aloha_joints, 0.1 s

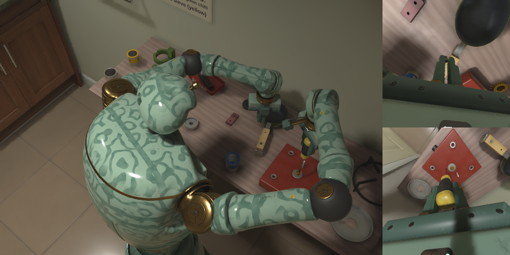R joints 137 42 -118 103 -94 102 -145, 467 -218 273, 1 0 -100, 24 97 0, 28. L joints 86 13 -79 80 119 -121 -21, 516 36 110, -1 2 -100, 79 -62 -2, 7. Torso joints 326. Base. Camera -176 -598 1308, 31 51 -81, 83 -56 -4
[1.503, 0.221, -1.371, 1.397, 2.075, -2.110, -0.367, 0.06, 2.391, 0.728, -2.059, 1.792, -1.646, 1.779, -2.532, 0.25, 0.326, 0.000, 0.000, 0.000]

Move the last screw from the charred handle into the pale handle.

[1.489, 0.140, -1.373, 1.334, 2.027, -2.088, -0.391, 0.00, 2.392, 0.726, -2.057, 1.791, -1.644, 1.780, -2.531, 0.00, 0.326, 0.000, 0.000, 0.000]
